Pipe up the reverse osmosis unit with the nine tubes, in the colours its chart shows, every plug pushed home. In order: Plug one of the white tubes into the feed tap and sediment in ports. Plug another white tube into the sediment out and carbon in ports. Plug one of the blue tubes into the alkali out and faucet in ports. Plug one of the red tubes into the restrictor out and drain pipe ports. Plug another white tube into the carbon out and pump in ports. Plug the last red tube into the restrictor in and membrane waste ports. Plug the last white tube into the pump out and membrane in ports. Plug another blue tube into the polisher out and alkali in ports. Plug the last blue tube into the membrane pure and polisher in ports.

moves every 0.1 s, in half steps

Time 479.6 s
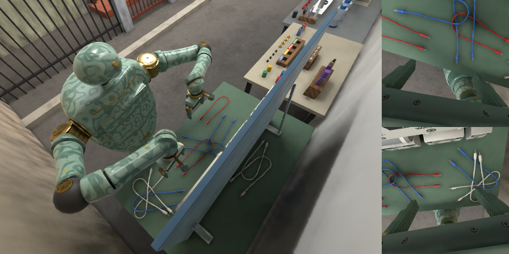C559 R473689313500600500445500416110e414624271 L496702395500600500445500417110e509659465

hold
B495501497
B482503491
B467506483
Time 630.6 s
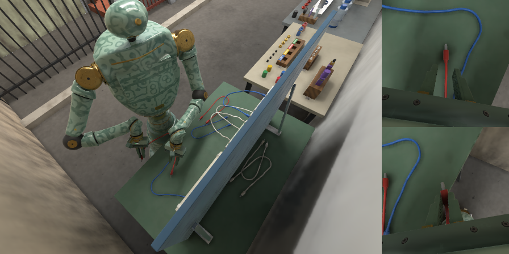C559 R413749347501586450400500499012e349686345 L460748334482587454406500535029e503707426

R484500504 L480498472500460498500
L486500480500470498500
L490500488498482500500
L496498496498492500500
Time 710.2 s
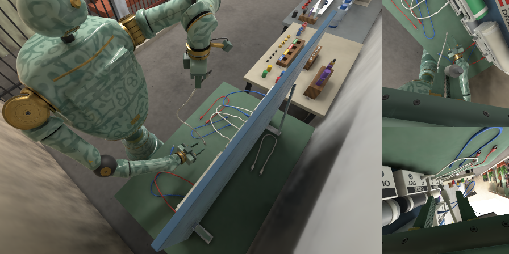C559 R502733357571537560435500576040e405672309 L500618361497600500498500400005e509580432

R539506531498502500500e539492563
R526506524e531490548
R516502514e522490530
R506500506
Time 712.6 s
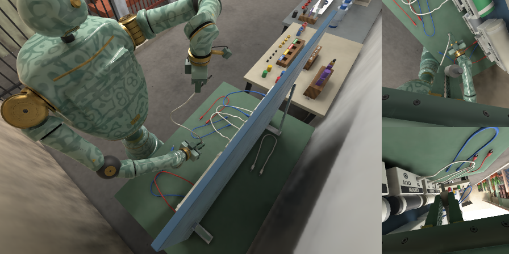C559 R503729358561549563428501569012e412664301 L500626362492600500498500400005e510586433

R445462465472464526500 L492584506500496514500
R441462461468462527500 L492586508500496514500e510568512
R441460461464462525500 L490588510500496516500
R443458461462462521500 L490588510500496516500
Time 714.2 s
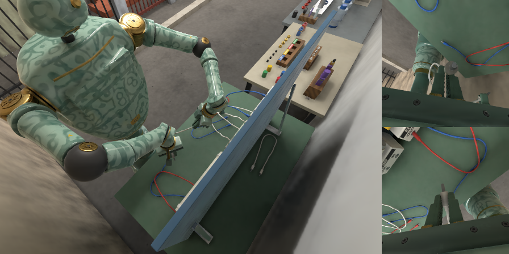C559 R467702329501600499408501461012e433598286 L493701368448585496508500400005e506637439

R472474474470456486500e494482494 L492556504498498508500
R472474474472456482500e484496478 L496536504500498504500
R470476474474456480500e477510468 L496520502500498502500
R472478472476458478500e471520460
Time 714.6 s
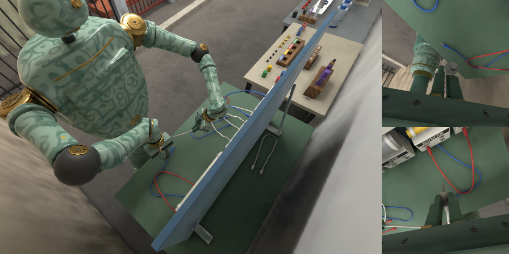C559 R461697323518597481426500433012e430597282 L492711369444583495509500400005e504642438

R474476474478460476500e465528455
R474480480482462478500e457542451
R478482484486468480500e455542453 L500500500
R486486486490478486500e461536465
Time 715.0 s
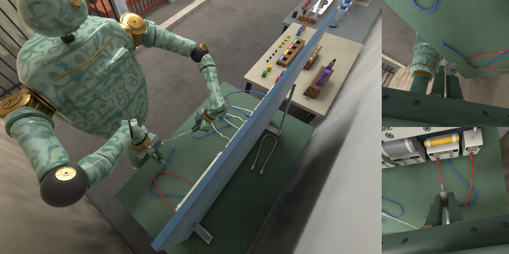C559 R456692319539589476447500415012e421604272 L492710368444583494510500400005e504642438

R490492492494486492500e472528476
R496496496e486510488
R498500500500498498500
hold
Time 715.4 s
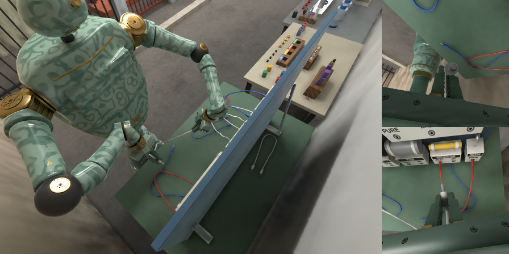C559 R455691318544587477453500412012e417607268 L492711368444583494509500400005e503642438

hold
hold
hold
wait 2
R500504500e494516496 L500504500e502504500
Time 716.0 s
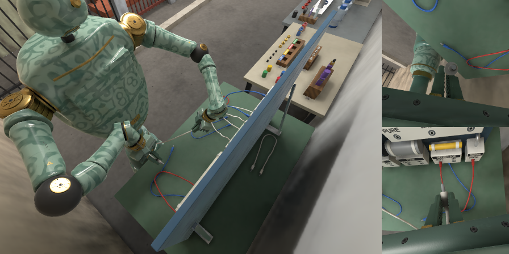C559 R455691318544587477453500412012e417607268 L492711368444583494509500400005e503642437

R500516500e486544488 L500516500e502514498
R498530498e480570486 L498530500e504528500
R500542498e480584486 L498542500e504540500
R500552500e480592488 L500552500e502546498
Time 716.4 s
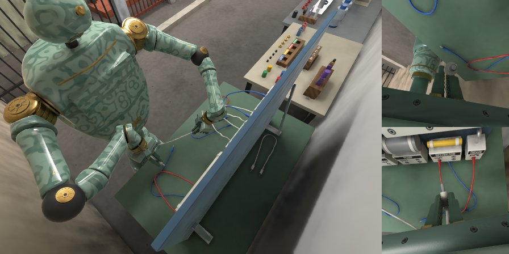C559 R455697317544587477453500412012e413620266 L492717368444583495509500400005e504647437

R500550500e484584492 L500550500e502544496
R500544500e488572494 L500544502e504542498
R498540500e490568494 L500540502500500500500e504540500
R498540502e492566496 L500540500e504540500
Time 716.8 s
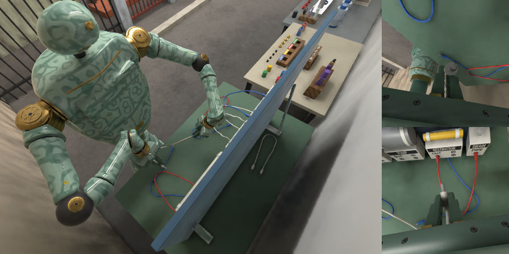C559 R455707317544587477453500412012e410637264 L492727368444583495510500400005e505657437

R500540502e492566496 L500540500e504540500
R500540500e492564496 L500540500e506540500
R500542500e490568496 L498540500e506540500
R500540500e492566496 L498538500e506540500
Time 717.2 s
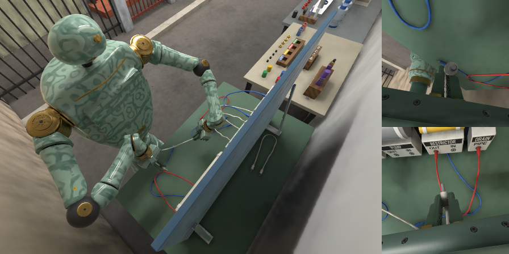C559 R455716318544587477453500412012e408651263 L492736368444583495510500400005e506665437

R498538500e492568496 L500538500e506540500
R498540500e488574498 L500540500e508540500
R500536500e486576498 L500536500e508538502
R500524500e488568500 L500522500e508530504
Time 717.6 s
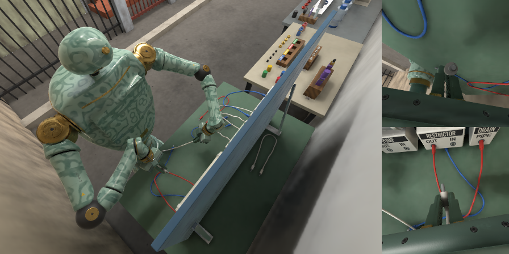C559 R455725317544587477452500412012e406666263 L492745368444583495510500400005e507674438

Re486550502 L500508500e506514504
hold
hold
hold
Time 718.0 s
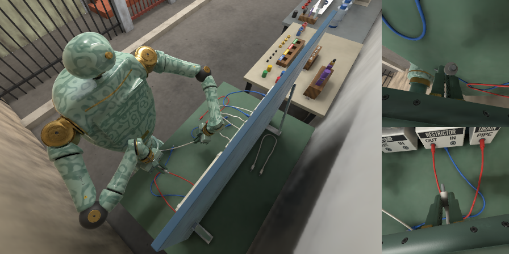C559 R455726317544587477452500412012e404673263 L492745368444583494510500400005e508675438

hold
hold
hold
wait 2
L498508502500500502500
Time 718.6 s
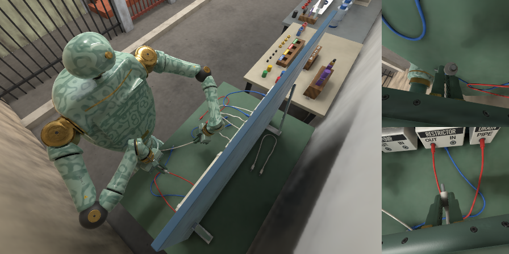C559 R455726317544587477452500412012e404673263 L492746368444583494510500400005e508675438

L498518502500500506500
L498532502498500512500
L498544502498500518500
L498552502498500518500
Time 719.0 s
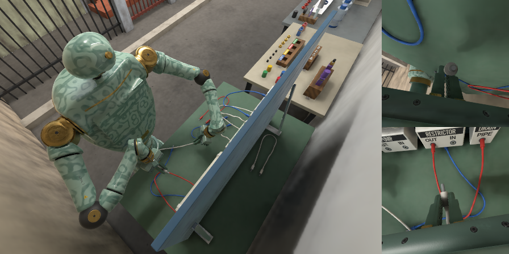C559 R455726317544587477452500412012e404673263 L492752369437577494509500400005e506680435

L498550502498500518500
L498536502498500514500
L498522502498500508500
L498512502
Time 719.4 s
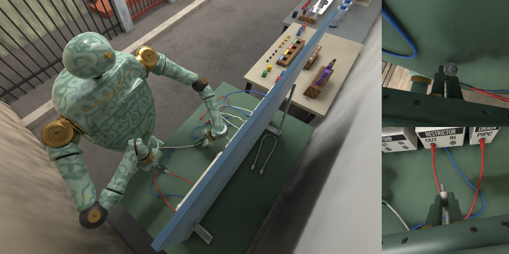C559 R455726317544587477452500412012e404673263 L491760369429570493509500400005e503686429

hold
L500500500
hold
hold
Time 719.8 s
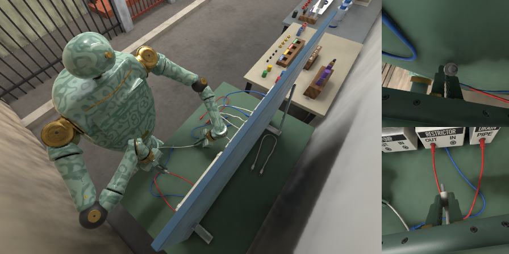C559 R455726317544587477452500412012e404673263 L491761369429570493509500400005e503686429

L498500500500500500525
hold
hold
L500498500
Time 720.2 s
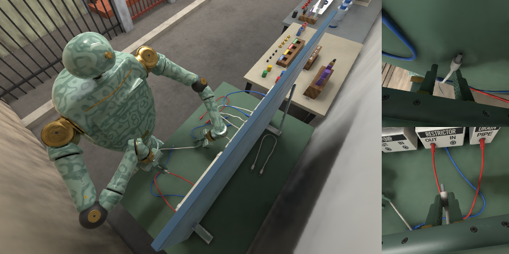C559 R455726317544587477452500412012e404673263 L491761369429570493509500400030e503686429

hold
L500494500
L500486500
L502476500500500498500
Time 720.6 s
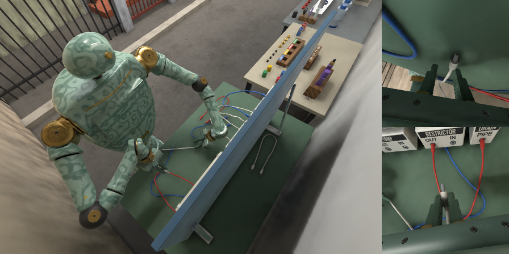C559 R455726317544587477452500412012e404673263 L491759369429570493509500400030e503685429

L502468500502500494500
L504464500502500484500
L504466500502500474500
L508472500503500464500
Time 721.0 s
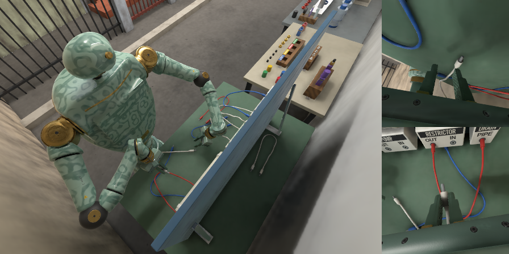C559 R455726317544587477453500412012e404673263 L492753369437578494509500400030e506680435

L510482502505500456500
L510486500505500450500
L510488500505500448500
L510488500505500446500
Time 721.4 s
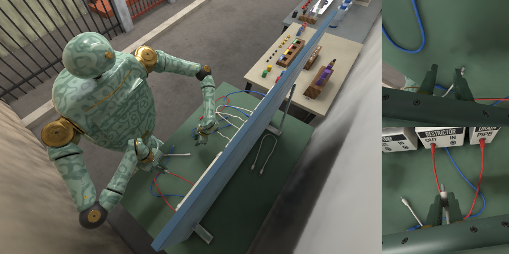C559 R455726317544587477452500412012e404673263 L494750369468595497509500400030e509674439

L510488502507500446500
L510488500507500446500
L510488500505500448500
L510488500505500448500
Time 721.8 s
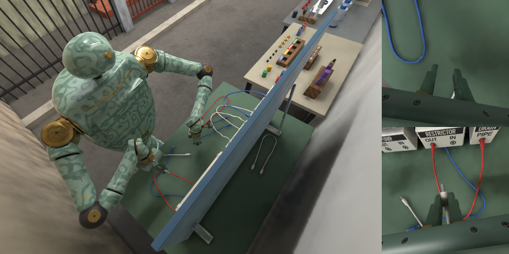C559 R455726317544587477452500412012e404673263 L496747369507600501509500400030e510672436

L508488500505500446500
L506488500505500452500
L506490500505500458500
L504492498504500470500e482538482
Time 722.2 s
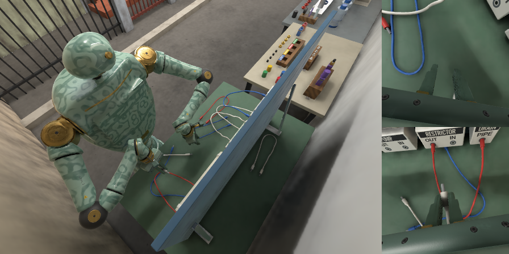C559 R455726317544587477452500412012e404673263 L498745369541591504509500400030e510674427

L502496500502500480500e466562513
L502498506502500490500e470552518
L502500506502500496500
hold
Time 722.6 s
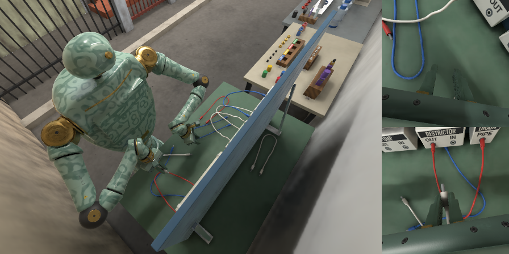C559 R455726318544587477452500412012e404673263 L499744369549587504509500400030e505683430

hold
L498500500
hold
R502500498 L496500500
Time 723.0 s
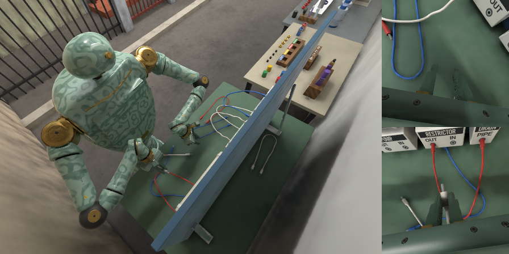C559 R455726317544587477452500412012e404673263 L498744369550587505509500400030e505683429

R508500494 L490502496e490514498
R516498488 L480502488500502500500e476534496
R524498480 L466506481e458556493
R528498478 L452508473500504500500e440572489
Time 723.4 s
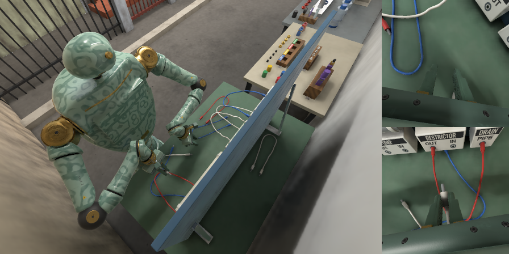C559 R458726315544587477452500412012e404671262 L494745367549587504508500400030e500689429

R526498478 L439510467500506498500e424580481
R520498484 L435512465500506498500e420574475
R510498492 L439510467500506500500e430556475
R504498498498500500500 L452508473e444538477
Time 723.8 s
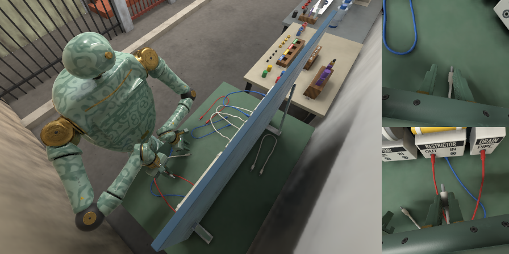C559 R462726311544587477452500412012e403670261 L482747359550587502504500400030e484704424

L468504483500504498500e460524485
L480502490e476516492
hold
L498500498
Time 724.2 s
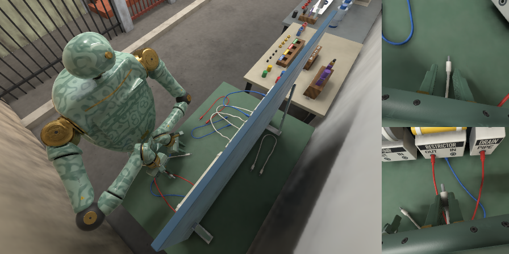C559 R462726311543587476452499412012e404670261 L477748357550586501502500400030e478708422

hold
hold
R500498488 L498500496500494500500e482510496
R502498476 L494500492500488500500e460520493
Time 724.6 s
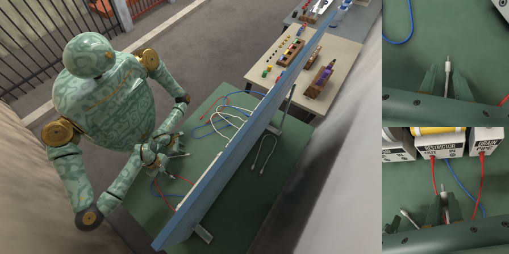C559 R463726310543587476453499412012e403669261 L477748356550587503505500400030e477709422

R503500464 L490500488500484500500e442526487
R503500460502500498500 L490500486500482500500e436526483
R503498464 L492500488500484500500e442522483
R502498474 L494500492500488500500e454516485
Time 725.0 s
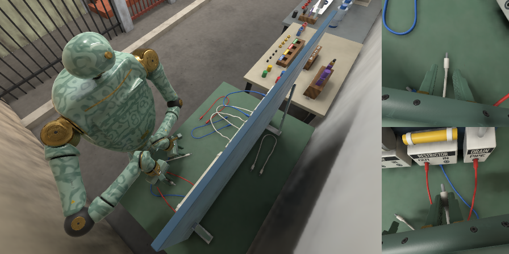C559 R463726302544587477453500412012e397667257 L475748353549587509517500402030e465714418

R500498486 L498500496500492500500e474508490
Le492502496
L498498500
R500500500
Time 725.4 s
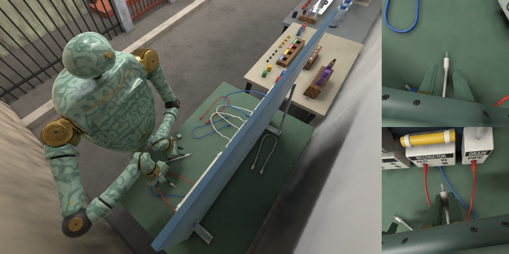C559 R463726301544587476452500412012e395666257 L475748353549587510520500402030e461715417

hold
L500502500
L508510500500492500500
L514520500500484500500e488502492
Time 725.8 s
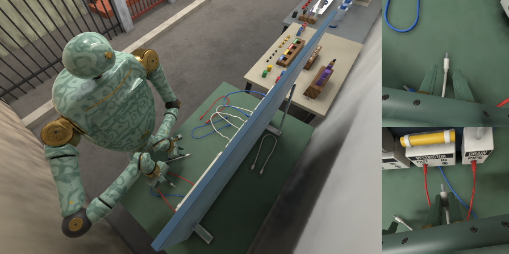C559 R463726300544587476452500412012e395666257 L476750352548587512524500403030e461715417

L518538500500478500500e486502490
L518554502500478498500e494500490
L514554502500486498500e500500494
L508544502e500500500
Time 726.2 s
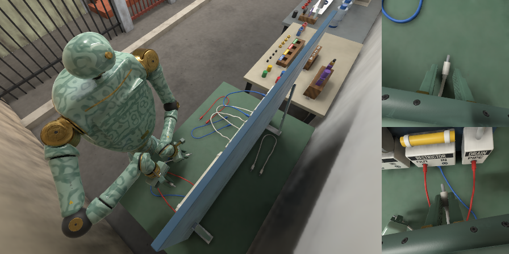C559 R463726300544587476452500412012e395667257 L479760352547586518536500407030e459715415

L502528502e496500504
L500516502e494502504
L498506500
hold
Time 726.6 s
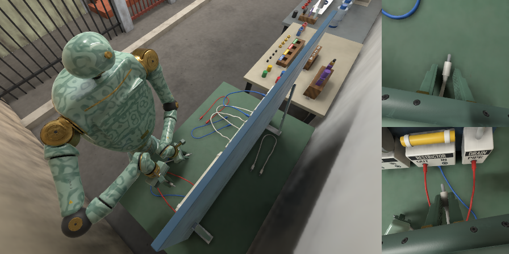C559 R463726301544587476452500412012e395666257 L480763352548586518536500407030e458716415

hold
L498502500
L498500500500500502470e492502500
hold
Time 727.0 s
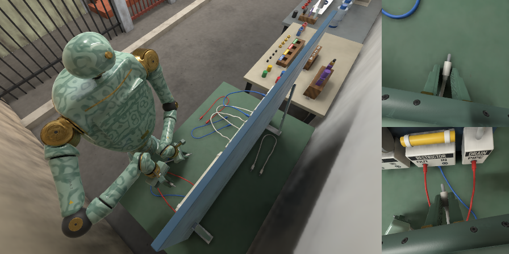C559 R463726300544587476452500412012e395666257 L479763352547587518536500407013e457716415

hold
hold
L500498500
L502490502500502500500
L506478504500504500500e488504508
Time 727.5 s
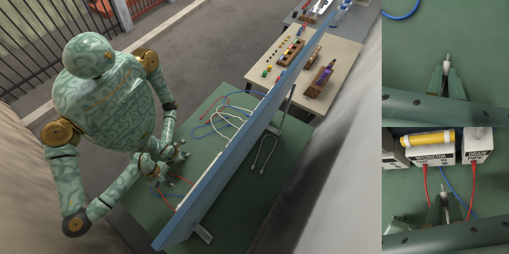C559 R463726300544587476452500412012e395666257 L480761353547587517535500406012e457716416

R502496504 L514460510500510500500e476508514
R504492508 L522442518500514502500
R512480520500504502500 L536426527500522502500
R523466534500506504500 L549416533500530502500
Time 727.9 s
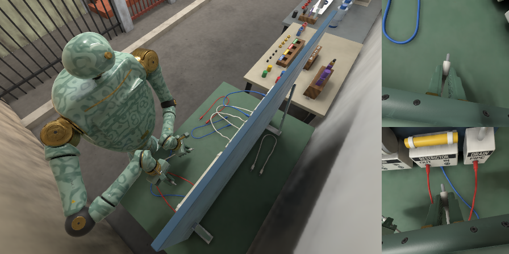C559 R465723303543587476451500413012e398666258 L485748357547587510522499402012e454717421

R539448549502510506500 L561412541500538502500e541492549
R547434563502512506500 L569410547502542502500e555486555
R553424571502514506500 L573410551502546504500e559480555
R555422573504514506500 L571410551502546504500e559476551
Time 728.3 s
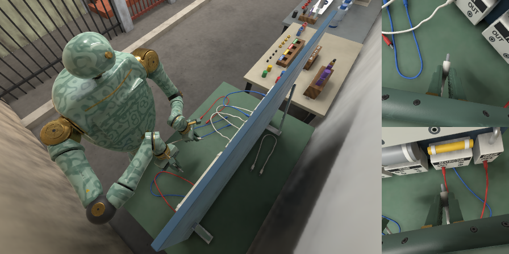C559 R476709317537589474443499418012e418658266 L500729367546589495489500401012e465715432

R549428567504514504500 L571410549500546504500e563470549
R541438559504512504500 L571408547500546504500e593442565
R529456544 L571408547502546504500e619404588
R520470528502504502500 L569408549502544504500e612384596
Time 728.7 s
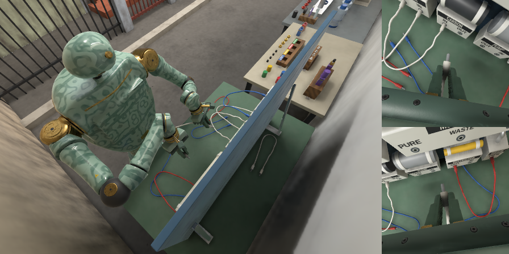C559 R484697328533590473437500422012e432647277 L515710377540590481457501410012e484702446

R510486512 L561416545500540504500e571404579
L551428537500534504500e537438551
R498498500 L536450525500524502500
L522468516500516502500
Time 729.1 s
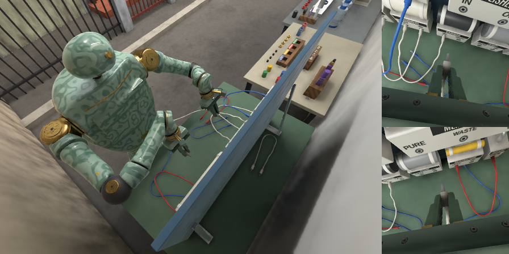C559 R485696329533591473437500423012e434645279 L524697384533590473438500422012e494687458

L512484510
L504494504
hold
hold
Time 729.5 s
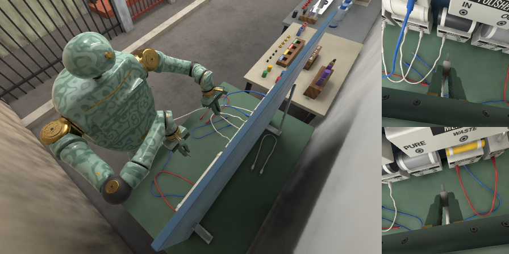C559 R485696329533591473437500423012e434645279 L525696385532591473436500423012e495686459

hold
hold
L498500500
hold
hold
L500500500
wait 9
R500512500 L500512498
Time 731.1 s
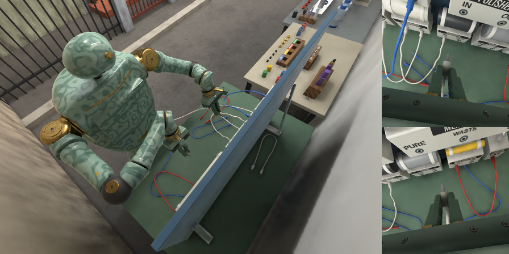C559 R485696329533591473437500423012e434645279 L525696384532591473436500423012e495686459

R502528498 L502528494500500498500
R508552498498500498500 L508550490e464552481
R512572496498500496500 L512570486500500496500e446568473
R514594496 L514594480498500496500e432574471
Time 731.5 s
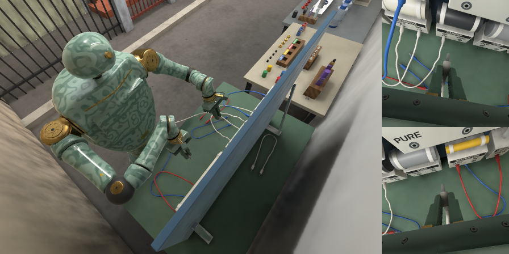C559 R487707328533590472436499423012e434653280 L527706382533590472436500423012e488695455

R516608496498500496500 L516608478498500494500e430566475
R518614496498500496500 L516612476498500494500e438550483
R520614494498500496500 L518610476496500494500e450534487
R522608492498500496500 L520604476496502494500
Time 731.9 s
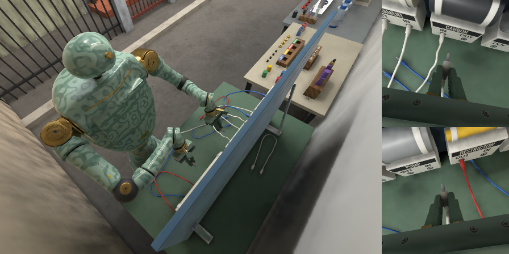C559 R490730327534589470436499423012e431670284 L531729377536589470436500423012e475706451

R524598490500498494500 L522596474
R524580488500498496500e492534520 L520578476498500496500
R522562486e498522518 L518556480498500496500
R518542490500500498500e500514514 L512536486498500496500
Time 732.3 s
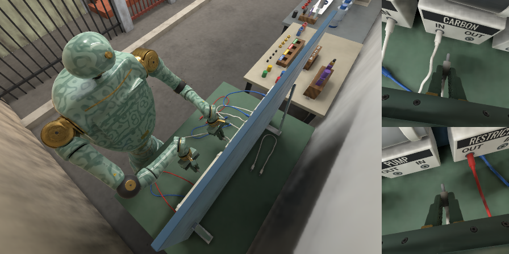C559 R495748324536588470436499423012e430678289 L535746371538587469436500423012e472709447

R512526494 L508520492
R506510496 L504508496
hold
hold
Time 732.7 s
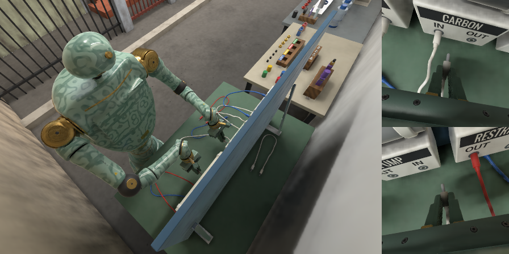C559 R497752323537588470436500423012e430679290 L536749370539587469436501423012e472709446

hold
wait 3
R512504506498500498500 L496502486
R526508512 L494504470
R540512515 L491508454498500498500
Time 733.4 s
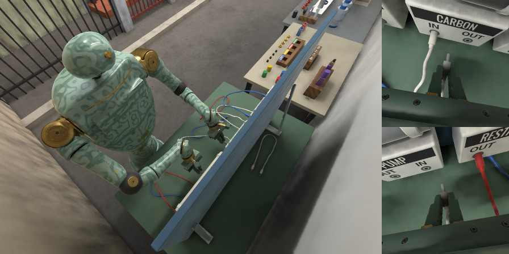C559 R500753324537587469436500423012e431680293 L536750367539587469436501423012e472710443

R546510513500500498500 L491510446
R540506503 L499506454
R530500492 L509502468
R522498488 L514500478
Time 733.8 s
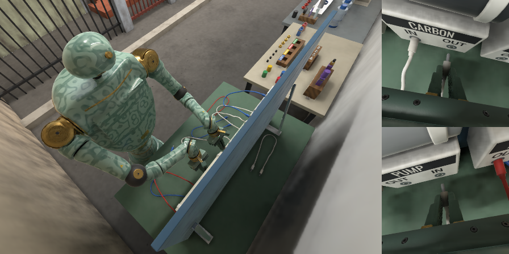C559 R508755325537587469436500423012e434680300 L536752358539586468436500423012e473711435

R520498486 L516500482
R518498486 L516498484
R516498488 L516498488
R512500492 L516500488
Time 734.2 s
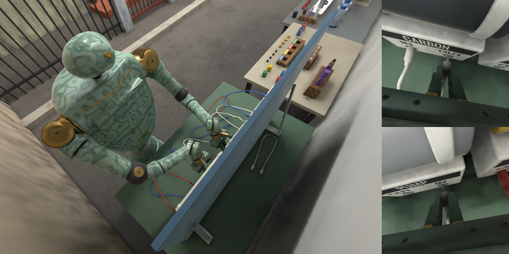C559 R511755323537587469436500423012e435680301 L539751355539586468436500423012e475710431

R510498492 L514500490
hold
L506500494
hold
hold
